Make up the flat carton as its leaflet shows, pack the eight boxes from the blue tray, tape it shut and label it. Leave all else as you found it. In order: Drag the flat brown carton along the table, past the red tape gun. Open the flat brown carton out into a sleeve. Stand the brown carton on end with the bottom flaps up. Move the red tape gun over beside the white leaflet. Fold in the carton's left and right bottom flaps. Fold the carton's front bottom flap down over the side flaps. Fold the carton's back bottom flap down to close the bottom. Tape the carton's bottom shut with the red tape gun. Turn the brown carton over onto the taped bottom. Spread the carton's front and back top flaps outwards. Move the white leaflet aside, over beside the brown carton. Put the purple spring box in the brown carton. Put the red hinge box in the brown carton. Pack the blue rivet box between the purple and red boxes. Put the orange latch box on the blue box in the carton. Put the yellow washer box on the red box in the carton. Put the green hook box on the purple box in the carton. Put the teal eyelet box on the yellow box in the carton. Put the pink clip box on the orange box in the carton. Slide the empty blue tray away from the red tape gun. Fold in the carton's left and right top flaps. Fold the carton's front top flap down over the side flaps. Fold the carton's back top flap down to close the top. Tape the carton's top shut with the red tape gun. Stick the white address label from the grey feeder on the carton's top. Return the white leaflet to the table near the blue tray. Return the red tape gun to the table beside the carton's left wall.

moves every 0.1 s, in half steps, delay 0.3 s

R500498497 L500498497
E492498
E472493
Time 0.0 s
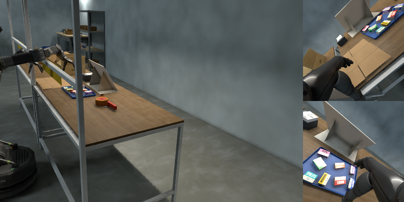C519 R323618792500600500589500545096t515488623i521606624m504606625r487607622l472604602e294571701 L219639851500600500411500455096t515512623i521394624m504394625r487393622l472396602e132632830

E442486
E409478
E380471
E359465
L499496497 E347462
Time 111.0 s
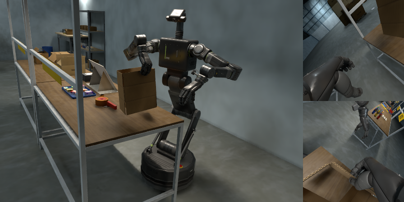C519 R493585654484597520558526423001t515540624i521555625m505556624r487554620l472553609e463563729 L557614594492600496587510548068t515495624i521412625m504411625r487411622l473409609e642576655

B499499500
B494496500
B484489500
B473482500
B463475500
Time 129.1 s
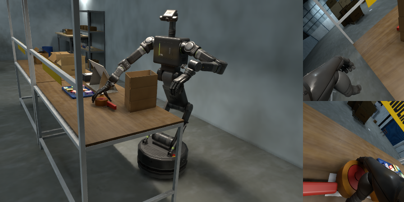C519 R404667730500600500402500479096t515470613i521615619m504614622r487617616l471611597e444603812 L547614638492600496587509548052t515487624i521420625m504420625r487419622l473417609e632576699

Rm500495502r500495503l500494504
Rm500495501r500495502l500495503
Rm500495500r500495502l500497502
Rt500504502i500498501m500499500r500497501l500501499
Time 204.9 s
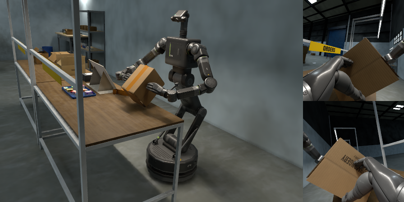C519 R472628766582538457486441420096t515488623i521607624m504605625r487607622l472603603e482609861 L514628712478539590581559494096t515512623i521394624m504395625r487394622l472396602e614610686

R518492495524498468500e504500505 L500492514524506468500e496500499
R518492495525498466500e508506506 L500494514525506466500m501489498e495506504
R518492495524498468500 L499494516525506466500m501490499
R519492496524498468500m500514497 L499492516526508469500m501491499
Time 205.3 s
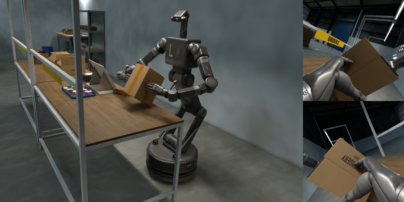C519 R473627767588526460473459413096t515488623i521602625m504606625r487607622l472603603e484609864 L515626712484527595591541503096t515512623i521394624m504391624r487394622l472396602e615609686

R519492496524498468500 L499492516526508469500
R521492494525498466500m501513497e504500508 L499492516526506469500m500492499e497498498
R519492493522498467500e508506506 L499494516524506468500e498504503
R519492493522498467500m501510498 L499494516524506468500m500492499
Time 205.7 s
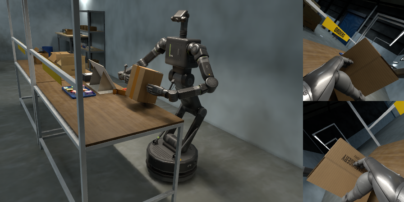C519 R474625768591512461463481409096t515488623i521602625m503608625r487607622l472603603e485609867 L515625712489513599598519509096t515512623i521394624m504391625r487394622l472396602e616609686

R517494492522500467500m500509499 L496494517526504469500m500492499
R516494491522500467500m500507500 L494494516526502469500
R516494491522500467500m500506500 L493494514524502468500m501492500
R517494489522502467500m500504501e503496507 L491494513524502468500
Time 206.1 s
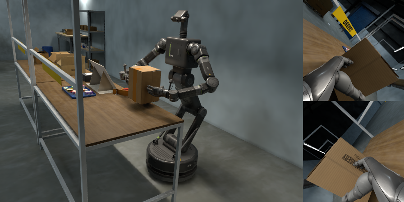C519 R475624768591498458458505409096t515488623i521602625m504611624r487607622l472603603e486608870 L515624712489499599599495511096t515512623i521394624m504392625r487394622l472396602e618609686

R517494489522502467500m500502501e506500506 L491496513524502468500
R515496488522502467500m500502501e502500504 L493496514524500468500
R513496487522500467500m500501501e493494503 L491496513524500468500e497500498
R513498487522500467500m500501500e489488502 L489498512524502468500m500490498
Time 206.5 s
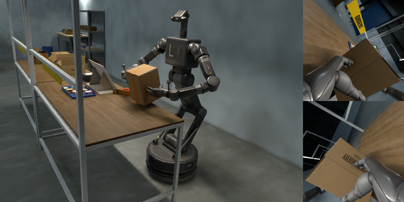C519 R475624767586487451456529415096t515488623i521602625m504612624r487607622l472603603e487606874 L514624712483487598595471512096t515512623i521394624m504395626r487394622l472396602e619606684

R512500486521500466500m500501500 L488500511524502468500m500491498
R510500485521502466500m500502500 L486500510522502467500
R507502486522502467500m500503500 L486502510522502467500m500497500
R507502486524502468500 L486504510522502467500m500500501
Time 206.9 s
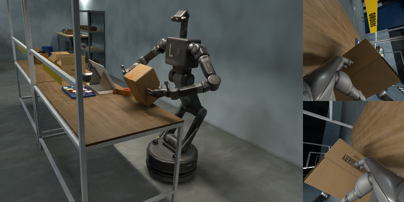C519 R475624766579478443460552424096t515488623i521602625m504608625r487607622l472603603e486604876 L512624712476478594585448510096t515512623i521394624m504390625r487394622l472396602e620604682

R506504484522502467500 L486506510524500468500m500503502
R504508483522502467500 L484508509524500468500m501505502
R502512482522502467500 L484512509522502467500m501506502
R501516484524502468500m499506501 L483516508522502467500m501507502
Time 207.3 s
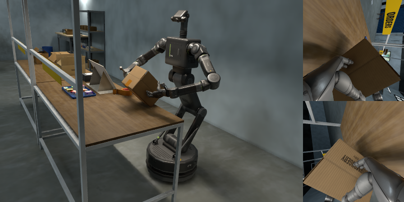C519 R474626764571473435470572437096t515488623i521602625m504605625r487607622l472603603e484600877 L510626711467474591569428505096t515512623i521394624m504385623r487394622l472396602e618600679

R499522483524500468500 L481522507522502467500m500506502
R498526482524500468500 L481526507522500467500m500505502
R499528480524500468500 L481528507522500467500
R499528480521500468500m500499500e482502466 L483530508519500467500
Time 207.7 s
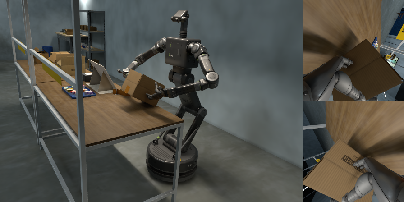C519 R472630762563472428484587453096t515488623i521602625m504608625r487607622l472603603e481597876 L507630710458472586550413496096t515512623i521394624m504392624r487394622l472396602e615598676

R501528481518500473500m500496501 L483530508518500473500m501497501
R499526483514500476500m500494501 L484528509516500477500m501495501
R503524485512500479500m500493502 L487526508513500480500
R506520484508500481500m500493502 L487522508513500484500m500494500
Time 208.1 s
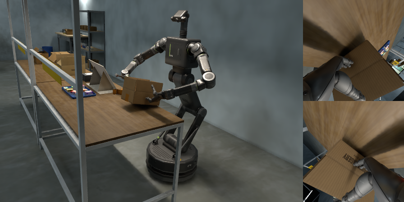C519 R470637760557474422501595469096t515488623i521602625m504614624r487607622l472603603e477597871 L504636708450474583528405487096t515512623i521394624m504398626r487394622l472396602e609598675

R506510487503500488500m500493502 L492512509510500492500m500495500
Rm500494502 Lm500496500
Rm500495502 L496494514
hold
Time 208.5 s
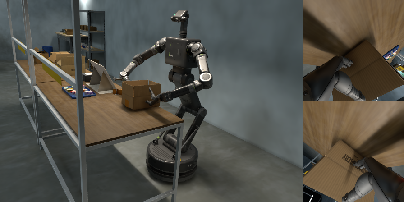C519 R468643758553477419512597480096t515488623i521602625m504609625r487607622l472603603e475597867 L502643707446476581514403481096t515512623i521394624m504394626r487394622l472396602e604599675

hold
Rm500502501 Lm500503501
R506492499m500504500 L501492503
R494490516m500505500 L511490488m500504501e505494496
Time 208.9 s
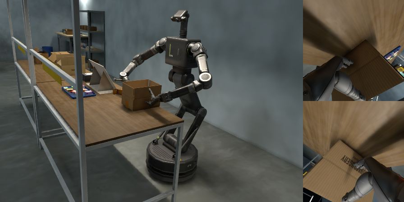C519 R468643758553477419512597480096t515488623i521602625m504602626r487607622l472603603e475598866 L501643708446477581513403481096t515512623i521394624m504390625r487394622l472396602e603599676

R481474535m500504500 L524474468m500505501
R468446551 L537446452m500502500
R470424552492498504500m500501499 L538426453497502508500
R481424547486498514500m500500499 L535426466492502519500
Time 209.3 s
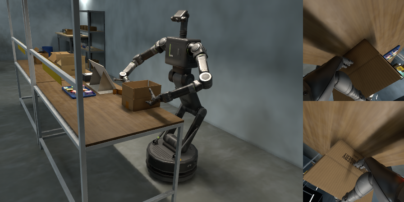C519 R467642760553475419513597479096t515488623i521602625m504605626r487607622l472603603e475598866 L503642706446475581514403479096t515512623i521394624m504393626r487394622l472396602e604599675

R493440536478496522500 L529440478488504528500
R499454526475496527500 L525454488487504534500
R503464521472496527500 L521464494486504536500
R505468518472496527500 L519468496486504536500
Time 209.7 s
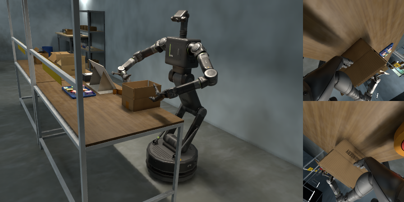C519 R462629770555473421508596473096t515488623i521602625m504606625r487607622l472603603e475591875 L509629698449473582522404482096t515512623i521394624m504394625r487394622l472396602e611591672

R505470518474496528500e512490522 L518468498484504535500
R505468518474496528500 L518468498484504535500
R504466519475496527500 L518468498485504533500
R507468519473496525500 L518468498487504534500
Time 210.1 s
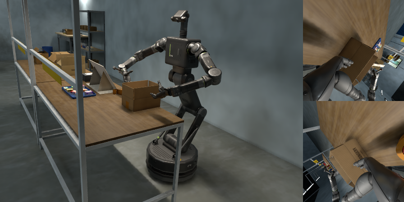C519 R463622774563471428491589456096t515488623i521602625m504606625r487607622l472603603e478589881 L514622697459471586544411491096t515512623i521394624m504394625r487394622l472396602e618590672

R505468518472496527500e518508517 L518466498486504536500
R505468518474496528500e522516514 L518468498486504536500
R505466518474496528500e526520512 L518468498486504536500e518512512
R507466519475496527500e525520509 L518468498485504533500e518520519
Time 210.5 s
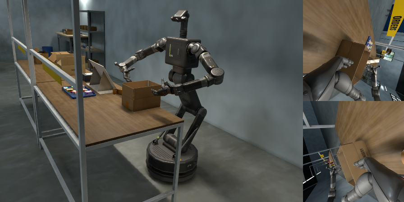C519 R464616778570471435477577440096t515488623i521602625m504606625r487607622l472603603e480587884 L518616696468471590564423498096t515512623i521394624m504394625r487394622l472396602e622589673

R505468518473496525500e524524507 L520468499485504533500e517526521
R505468518472496527500e524526504 L518466498486504536500e514526522
R504474515477498523500e521524502 L516472498488504528500e508524517
R503484507e512514501 L508484498494502516500e505512511
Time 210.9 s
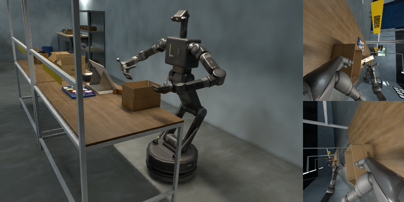C519 R465609782577475442465559428096t515488623i521602625m504606625r487607622l472603603e485591887 L522609696477475594581441504096t515512623i521394624m504394625r487394622l472396602e626591676

hold
hold
L498500499500500500500
hold
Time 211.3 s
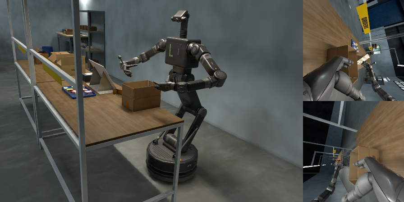C519 R466605784581478446459545421096t515488623i521602625m504606625r487607622l472603603e489595888 L525605696483478596589455506096t515512623i521394624m504394625r487394622l472396602e628595679

hold
L499498502
hold
L497496501
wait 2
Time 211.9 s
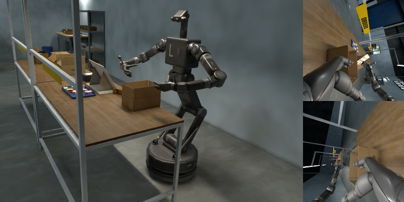C519 R466605784581478446459545421096t515488623i521602625m504606625r487607622l472603603e489595888 L525605696483478596589455506096t515512623i521394624m504394625r487394622l472396602e628595679

hold
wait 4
R500500493496492514500 L495500504489506509500
R500500486492484526500 L488502507479514517500
R499500483489480534500 L483502508474520521500
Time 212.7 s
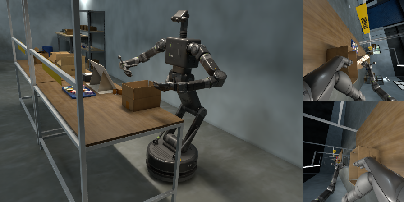C519 R466605784581478446459545421096t515488623i521603625m504606625r487607622l472603603e489595888 L524605696483478596589455506096t515512623i521394624m504394625r487394622l472396602e627595679

R499500483491480535500 L484502506471520522500
R501500481491482535500 L486500507471518522500
R502500482491482535500 L487500508473518523500
R504500483491482535500 L486500510473518523500
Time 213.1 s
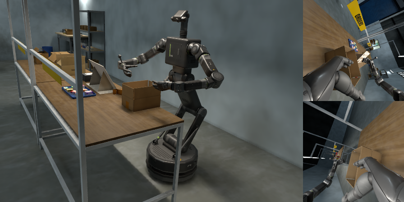C519 R466606782589490456461533414096t515488623i521603625m504606625r487607622l472603603e486597883 L523606697494490599594466502096t515512623i521394624m504394625r487394622l472396602e622597678

R506500484491482535500 L486500510473518523500
R506500484489482534500 L486498510471518522500
R506498484491480532500 L488498511471520522500
R504498483492480533500 L488500511472520520500
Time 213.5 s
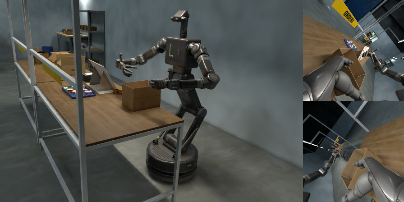C519 R467607779594510467466519408096t515488623i521603625m504606625r487607622l472603603e482599876 L520607699507510599598481495096t515512623i521394624m504394625r487394622l472396602e614599677

R506498484491482535500 L488500511474518521500
R506500484491482535500 L488500511473518523500
R508500484489482534500 L489498512473518523500
R508498484489482534500 L489498512473518523500
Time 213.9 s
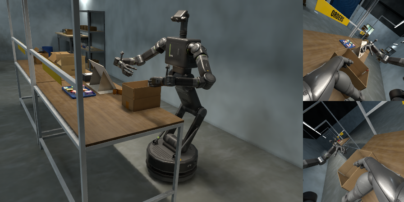C519 R468608776593530479476506403096t515488623i521603625m504606625r487607622l472603603e478600869 L518608700517530594599494484096t515512623i521394624m504394625r487394622l472396602e607600676

R507498486489482534500 L489500512473518523500
R507498486491480535500 L489500512471520522500
R509500487491480535500e485488483 L491500513471520522500
R510500485491482535500 L490498515473518523500
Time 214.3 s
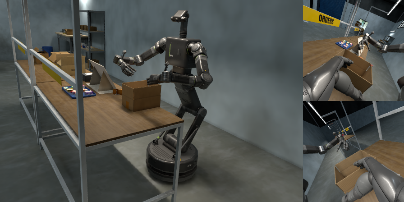C519 R469609773585551487488495401096t515488623i521603625m504606625r487607622l472603603e476600864 L515609702522550584596505472096t515512623i521394624m504394625r487394622l472396602e601599676

R510500485491482532500 L491500513473518523500
R510500485489482534500 L491500513473518523500
R509500487491482535500 L491500513471518522500
R509500487491482535500 L491500513471518522500e487490494
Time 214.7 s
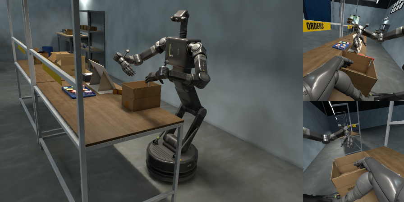C519 R469610770572569494504488401096t515488623i521603625m504606625r487607622l472603603e473598860 L513610704523569569590512458096t515512623i521394624m504394625r487394622l472396602e596598675

R512500486491480535500 L491500513473520523500e487490494
R512500486489480534500 L493502514473520523500
R511500488489482534500 L492502516473518523500
R511502488491482532500 L493502514473518523500
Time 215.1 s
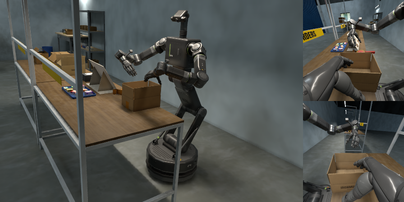C519 R470611767554584498520485403096t515488623i521603625m504606625r487607622l472603603e471597857 L511611706519584551581516444096t515512623i521394624m504394625r487394622l472396602e593597674

R511502488492482533500 L493502514473518523500
R511502488491482535500 L493502514473518523500
R511504488489482534500 L493506514472518520500
R509514489491482532500 L495516511472518520500
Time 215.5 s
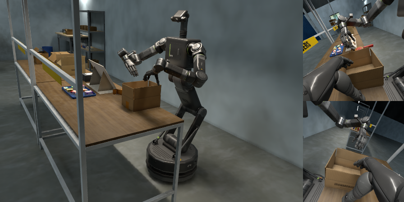C519 R471613764533594498536485408096t515488623i521604625m504606625r487607622l472603603e470596855 L509613707511594532570516430096t515512623i521394624m504394625r487394622l472396602e591596674

R507530493492482530500 L496530509475518519500
R503554499494488520500 L501554503484512513500
R499572509496494509500 L506570494493506507500
R491570518 L513570484
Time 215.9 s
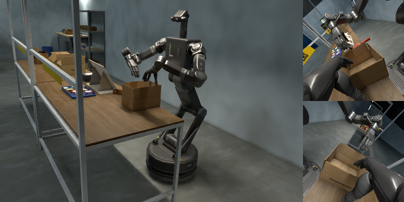C519 R472615762511599495551490414096t515488623i521604625m504606625r487607622l472603603e469596853 L506615709500599512559510420096t515512623i521394624m504394625r487394622l472396602e590596674

R485556526 L519556475
R478530536503502502500 L525532466498500499500
R476516544507502504500 L529514460495500497500
R473510544508500506500 L531510458490500493500
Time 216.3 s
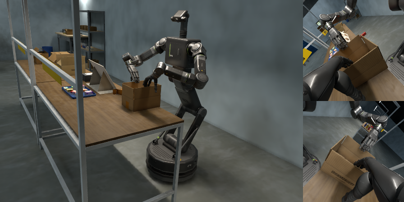C519 R471628763505600492555491417096t515488623i521604625m504606625r487607622l472603603e473600856 L507629707495600507555509417096t515512623i521394624m504394625r487394622l472396602e594600676

R473514544512500508500 L531514458488500492500i500504502
R474524543513500509500 L528524461487500491500i500505502
R477532538515500510500i501497501 L526534465485498490500i500506502r500501500
R482544531516500508500m500496501 L522544471485498490500m500505501
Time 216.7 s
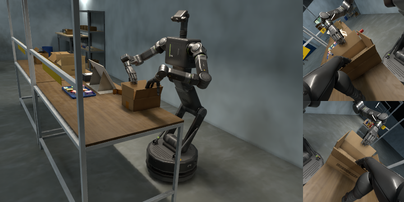C519 R466632771502600496555495416096t515488623i521608623m504607625r487607622l472603603e474599862 L513632699497600504555505416096t515512623i521391623m504392625r487393622l472396602e599599675

R486548524514500507500i501496501 L516548477488500489500i500506502m500505501
R492536516i501497501m500496501 L509536487i500506502m500505501
R498512506 L503514495
R504470498495500497500m500495502 L499470504503500502500m500506502
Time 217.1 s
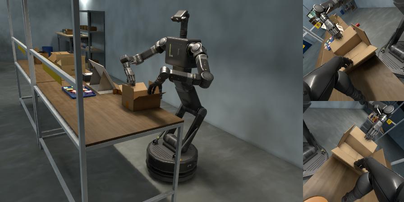C519 R461638778497600504555505416096t515488623i521606624m504608624r487607622l472603603e474597865 L517638693502600496555496417096t515512623i521393624m504391624r487393622l472396602e602597674

R507430493488500492500 L496430509512500508500i500502501
R508404491487500491500i500501499m500496501 L496404509513500509500m500505502
R507398493488500492500i500503499 L496398509512500508500i500501500
R506398494488500492500m500502499 L496396507510500507500i500499500m500500499
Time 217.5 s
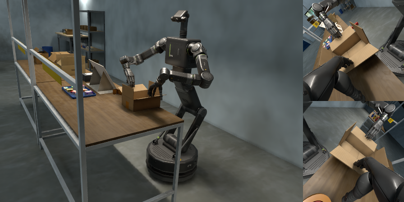C519 R461637778497600503555504416096t515488623i522603625m504606626r487607622l472603603e474597866 L517637692502600497555496416096t515512623i521396625m504394625r487393622l472396602e603597674

R504404493491500492500 L497404508511500505500i500497499m500497499
R503436495 L498436506i500497499
R503474499
R503496502498500499500
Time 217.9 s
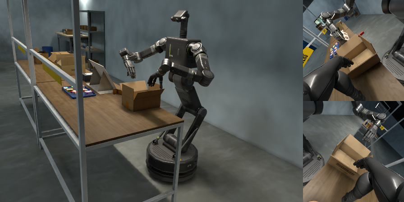C519 R462617776503600494555494416096t515488623i522604625m504605626r487607622l472603603e472593866 L516617694496600505555506417096t515512623i521397625m504397626r487393622l472396602e602593672

R502498501
L502498501
hold
hold
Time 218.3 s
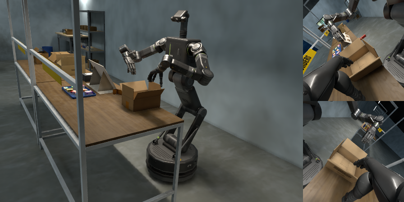C519 R463611776505600493555491417096t515488623i522604625m504606625r487607622l472603603e470591865 L516612695496600507555509417096t515512623i521395624m504394626r487393622l472396602e600591671

hold
L503498502
hold
hold
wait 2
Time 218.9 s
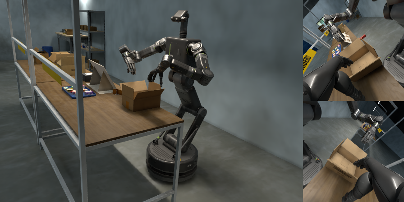C519 R463612776505600492554491417096t515488623i522604625m504606625r487607622l472603603e470591865 L516612695496600507555508417096t515512623i521395624m504394626r487393622l472396602e600591671

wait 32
R489494509500508500500 L487492498501484503500t500498500m500502499r500502500l500502501
R476488518500516500500 L472488496501468503500t500493501i500506501m500507499r500508500l500506503
R468486522500520500500 L463486494499460502500t500490501i500510501m500512500r500512500l500508504
R470486523500520500500 L463486494499462502500t500487501i500509501m500513501r500512500l500505502
R468486522500520500500 L463484494499462502500t500486500i500510500m500513500r500512500
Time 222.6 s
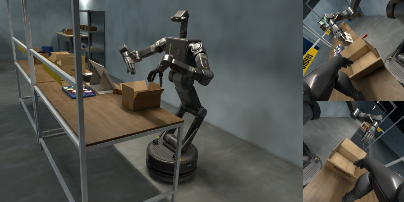C519 R461611776505600492552491415096t515488623i522604625m504606625r487607622l472603603e470591866 L514611694494600507560509421096t515511623i521395624m504396625r487395622l472397603e601591671

R468486522500520500500 L464486493501460503500t500488500i500512500m500512500r500512500l500502501
R468486522500520500500 L464486493501460503500t500488500i500512500m500511500r500512500l500507503
R468486522502520501500 L465486496499460502500t500494500i500510500m500505500r500505500l500512503
R471486522502520501500e503480524 L465484496499462502500t500496500i500505500m500504500r500504500l500511502
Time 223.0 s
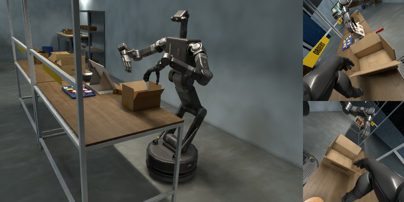C519 R454609781504600492539491408096t515488623i522604625m504606625r487607622l472603603e471588870 L506609693492600505579509440070t515495624i521408625m504412625r487410622l472404606e599591671

R469486520499520502500 L465486496500462500500t500497500i500502500l500508501
R469486520499520502500 L464486493500462500500t500486498i500506499m500505499l500503500
R469486520500522500500 L463486494499460502500t500498500i500502500m500501500
R470486523500522500500 L464486493499460502500t500503500i500500501m500499500
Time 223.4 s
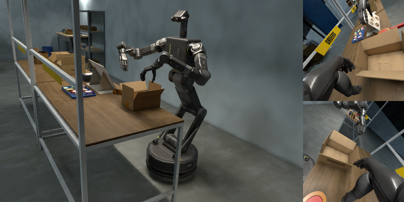C519 R448606785502600492526492404096t515488623i522604625m504606625r487607622l472603603e472585875 L499606691490600503593510464052t515487624i521420625m504420625r487419622l472416609e596591671

R470486523500520500500 L465486496501460503500i500498501
R469486520500520500500 L466486494501460503500i500499500m500499500
R469484520500520500500 L466486494499462502500
R469484520500520500500 L466488494499462502500
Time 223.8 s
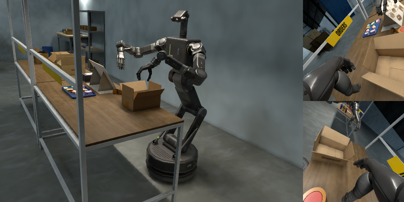C519 R441604789501600491511491401096t515488623i522604625m504606625r487607622l472603603e473582879 L491604690490600500599510490048t515484624i521421626m504421625r487420622l472418609e589592672

R469486520500520500500 L463486494499460502500
R469486520500520500500 L464486493499460502500
R471486522501520503500 L464486493499460502500
R471484522501520503500 L466486494500462500500
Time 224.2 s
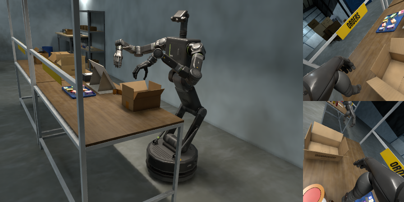C519 R434601794500600491497491400096t515488623i522604625m504606625r487607622l472603603e474579882 L483602689489599497598511517050t515486624i521421626m504421625r487420622l472418609e580592674

R472484520500520500500 L466486494500462500500
R471484519500520500500 L466486494499462502500
R471486519500520500500 L464488493499462502500e445482521
R472486520500522500500 L464486493499462502500
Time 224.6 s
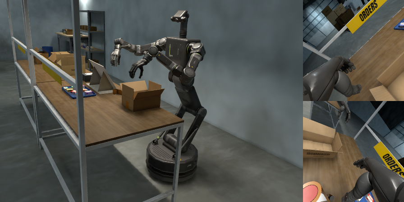C519 R428599798498600491484491402096t515488623i522604625m504606625r487607622l472603603e475577884 L475599687490599494590511543050t515486624i521421626m504421625r487420622l472418609e569592677

R471486522500522500500 L465486491499460502500
R471484519501520503500 L466486494499460502500
R471484519501520503500 L464486493499460502500
R471484519500520500500 L464486493499462502500
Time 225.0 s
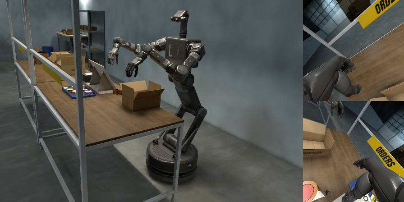C519 R421597802498600492469491405096t515488623i522604625m504606625r487607622l472603603e475575885 L467597686491599491575512565050t515486624i521421626m504421625r487420622l472418609e558589682

R469486520500520500500 L464486493499462502500
R472486520500520500500 L464486493500462500500
R472486520500520500500 L464486493500462500500
R472484520500520500500 L467486492499462502500
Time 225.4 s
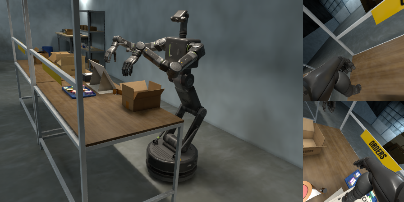C519 R414594806496600492456491411096t515488623i522604625m504606625r487607622l472603603e475574886 L460595684494599489554513583050t515486624i521421626m504421625r487420622l472418609e547585689

R473484518502518501500 L468486493499464502500
R482490512502512501500 L480490494499476502500
R495494504 L494494498499490502500
hold
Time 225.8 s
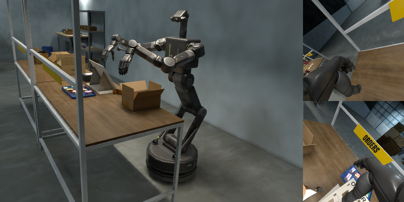C519 R408592810496600492444491418096t515488623i522604625m504606625r487607622l472603603e474573885 L452592683497599487530513595050t515486624i521421626m504421625r487420622l472418609e536578697

hold
hold
hold
hold
